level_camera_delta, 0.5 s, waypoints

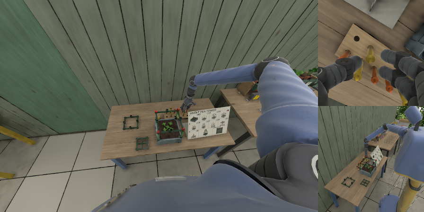R 282 876 704, 0 100 -1, -82 -1 -57, 28, tips 0 -26 177, 15 25 178, -15 24 178. Base. Camera 1039, 0 76 65, 100 0 0

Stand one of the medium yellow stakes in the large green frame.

R499553501501499499501t500500500i500499500m500500500 B500500500
